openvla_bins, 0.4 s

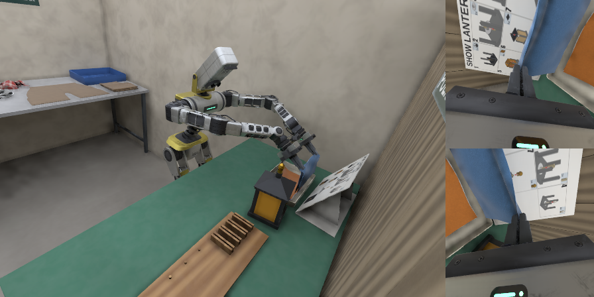R 384 93 1082, 57 81 -11, 55 -48 -68, 2. L 511 27 1228, 57 81 -12, -54 48 69, 2. Base. Camera 1596, 13 -86 -50

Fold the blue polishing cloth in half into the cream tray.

129 128 127 127 128 127 0 129 128 128 127 128 127 0 128 128 128
